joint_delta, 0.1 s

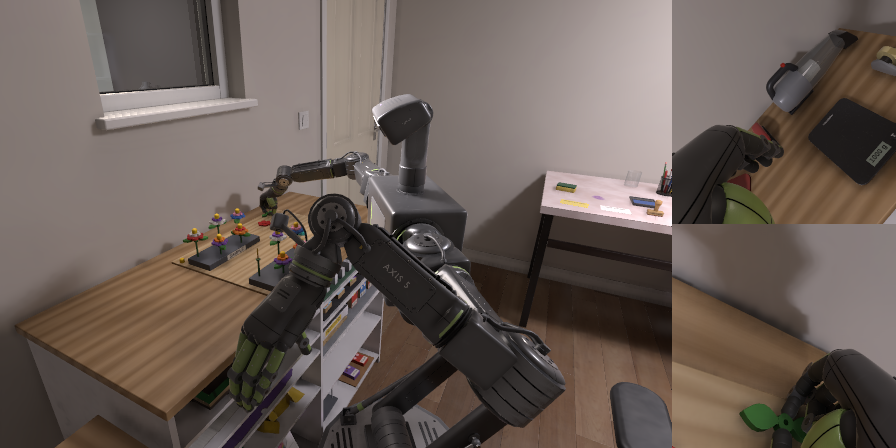R joints 101 89 -113 77 65 -51 50, 416 -692 4, 0 0 -100, 63 -78 0, 2, tips 18 34 106, 18 59 107, 7 43 66, -10 41 59, -21 40 53. L joints 83 93 -45 124 76 -107 62, 335 454 237, 0 0 -100, -77 -64 0, 96, tips 15 12 123, 21 -106 124, 4 -106 125, -13 -107 122, -28 -104 102. Torso joints 363. Base. Camera 297 882 637, -10 -91 -40, -99 10 1

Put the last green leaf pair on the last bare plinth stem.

R513514520536478465511498t500502499i500496499m500500499r500501500l500501499 L500501500500500501500500 B500500500
